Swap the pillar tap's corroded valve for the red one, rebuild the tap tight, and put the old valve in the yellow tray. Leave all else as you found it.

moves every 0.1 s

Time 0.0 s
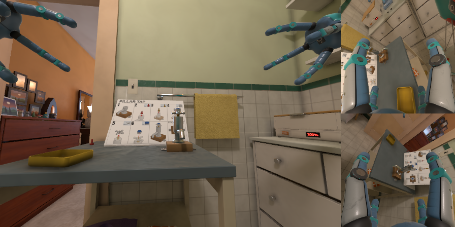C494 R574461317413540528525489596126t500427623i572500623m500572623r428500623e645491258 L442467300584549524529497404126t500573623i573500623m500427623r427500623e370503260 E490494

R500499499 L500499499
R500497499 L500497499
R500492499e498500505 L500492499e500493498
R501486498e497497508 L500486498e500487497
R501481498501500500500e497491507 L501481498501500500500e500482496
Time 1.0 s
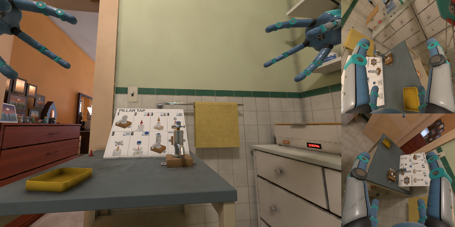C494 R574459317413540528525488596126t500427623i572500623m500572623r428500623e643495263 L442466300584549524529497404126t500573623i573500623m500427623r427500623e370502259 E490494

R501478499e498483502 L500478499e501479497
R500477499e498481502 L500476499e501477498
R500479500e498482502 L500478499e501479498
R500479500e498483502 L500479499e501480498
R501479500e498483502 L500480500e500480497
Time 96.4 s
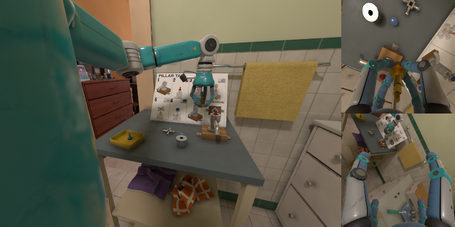C519 R613453196488541591598489518126t500427623i572500623m500572623r428500623e595492116 L538533366500600499415500552023t500518622i519500622m500482623r482500622e465494353 E555519

L541489479501494500500
L531497483501496500500
L516500491500498500500
L505501497
hold
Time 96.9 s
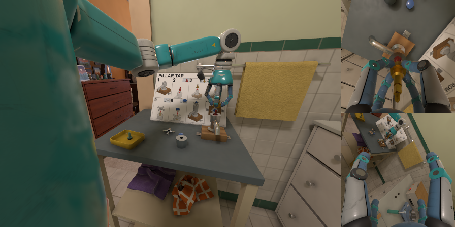C519 R613453196488541591598489518126t500427623i572500623m500572623r428500623e595492116 L550532360500600500412500548023t500518622i519500622m500482623r482500622e479493350 E555519

hold
hold
L499503499
L499508499
L499510499
L499510499
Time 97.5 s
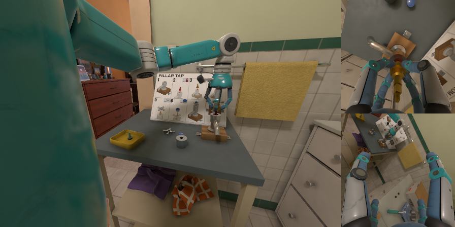C519 R613453196488541591598489518126t500427623i572500623m500572623r428500623e595492116 L550535360500600500412500548023t500518622i519500622m500482623r482500622e479495350 E555519

L499510499
L499510500
L499506500
hold
L499499500500505500500
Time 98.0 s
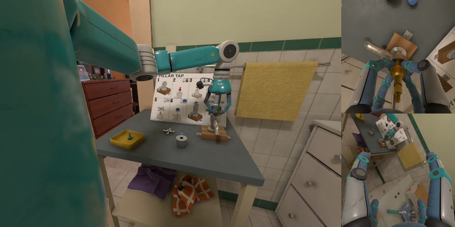C519 R613453196488541591598489518126t500427623i572500623m500572623r428500623e595492116 L550540360500600500412500548023t500518622i519500622m500482623r482500622e478497350 E555519

L499499500500514500500
L499499500500531499500
L499499500500548499500
L499499500500556500500
L499499500500557500500i468500479m501533477
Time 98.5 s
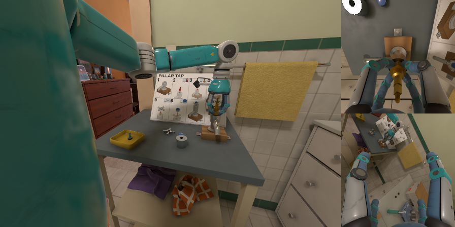C519 R613453196488541591598489518126t500427623i572500623m500572623r428500623e595492116 L549540360500600500460500592023t500518622i519500622m500482623r481500622e478495350 E555519

L499499500500557500500
L499499500500557499500
L499499500499557500500
L499499500500557500500
L499499500500557499500
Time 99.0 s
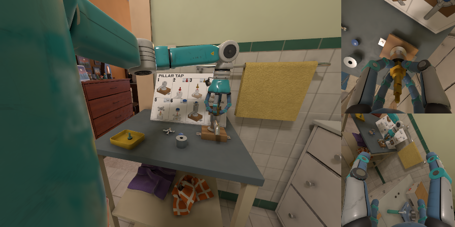C519 R613453196488541591598489518126t500427623i572500623m500572623r428500623e595492116 L549540360500600500561500579023t500518622i518500622m500482623r481500622e478492351 E555519

L499499500499557499500
L499499500499557500500
L499499500500557500500
L499499500500558500500
L499499500499558500500
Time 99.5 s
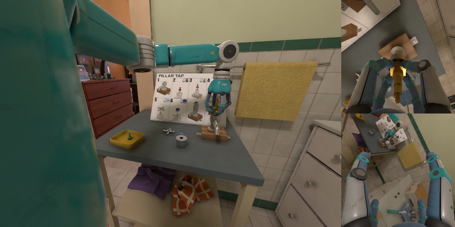C519 R613453196488540591598489518126t500427623i572500623m500572623r428500623e595492116 L550540360500600500599500485023t500518622i518500622m500482623r481500622e477490351 E555519

L499499500499557500500
L499499500499557499500m501533477
L499499500499557499500m501533477
L500499500500557500500m501533477
L500499500500557500500m501533477r529500481
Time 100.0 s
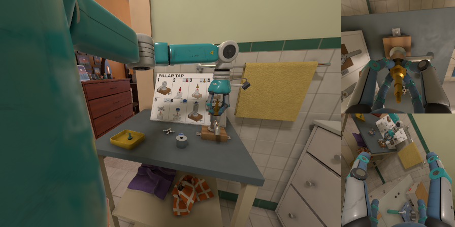C519 R613453196488541591598489518126t500427623i572500623m500572623r428500623e595492116 L550540360500600500534500406023t500518622i518500622m500482623r481500622e477489351 E555519

L500499500499557500500m501533477
L500499500499558500500m501533477
L500499500500558500500t500477486m501533477
L500499500500557500500m501533477
L500499500499553500500m501533477
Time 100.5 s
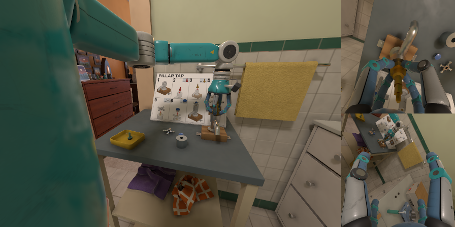C519 R613453196488541591598489518126t500427623i572500623m500572623r428500623e595492116 L550540360500600500434500425023t500518622i518500622m500482623r481500622e477487351 E555519

L500499500499534500500m501533477
Lm501533477
Lm501533477
Lm501533477
Lt500482490i475500486m501526484r523500487
Lt500494497i491500496m500510496r509500496
Lt500501500i501500500m500499500r499500500
Lt500502500i502500500m500498500r498500500
